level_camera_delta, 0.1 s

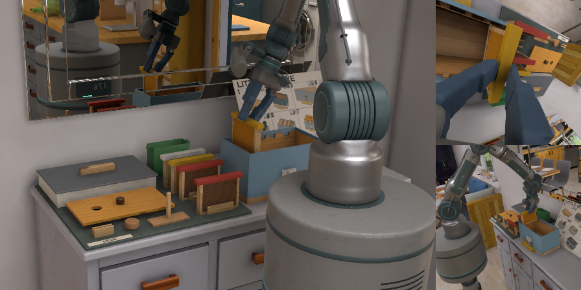R 91 519 1716, -39 89 -23, -77 -45 -46, 19. Base. Camera 748, 1 33 94, 100 -3 0

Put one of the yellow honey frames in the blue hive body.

R500543500501500500491 B500500500
